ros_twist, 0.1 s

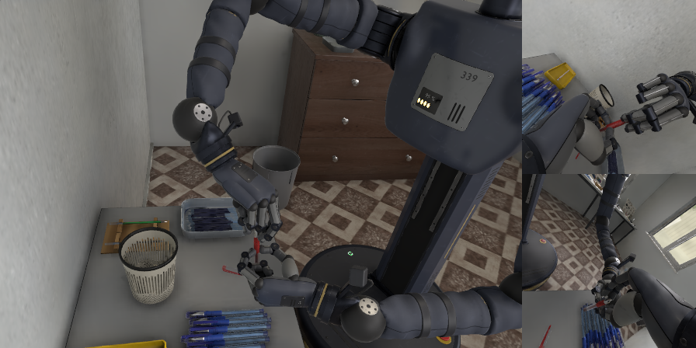R 515 -49 797, 3 20 -98, -47 87 16, 17, tips 15 31 124, 24 62 126, 6 63 125, -10 40 66, -21 39 59. L 518 -47 755, -12 -99 7, -99 13 8, 0, tips 18 -35 106, 19 -55 108, 6 -44 64, -10 -42 58, -21 -41 52. Camera 827 317 1263, -52 -63 -58, -81 58 10

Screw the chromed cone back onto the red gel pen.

right_twist: {linear: {x: 0.000, y: 0.000, z: 0.000}, angular: {x: 0.00, y: 0.00, z: 0.00}}
right_gripper: {position: 0.016}
right_thumb: {thumb_x: 0.000, thumb_y: 0.011, thumb_z: 0.000}
right_index: {index_x: -0.010, index_y: -0.021, index_z: 0.000}
right_middle: {middle_x: 0.000, middle_y: -0.010, middle_z: 0.000}
right_ring: {ring_x: 0.000, ring_y: 0.000, ring_z: 0.000}
right_little: {little_x: 0.000, little_y: 0.000, little_z: 0.000}
left_twist: {linear: {x: 0.000, y: 0.000, z: 0.000}, angular: {x: 0.00, y: 0.00, z: 0.00}}
left_gripper: {position: 0.000}
left_thumb: {thumb_x: 0.000, thumb_y: 0.000, thumb_z: 0.000}
left_index: {index_x: 0.000, index_y: 0.000, index_z: 0.000}
left_middle: {middle_x: 0.000, middle_y: 0.000, middle_z: 0.000}
left_ring: {ring_x: 0.000, ring_y: 0.000, ring_z: 0.000}
left_little: {little_x: 0.000, little_y: 0.000, little_z: 0.000}
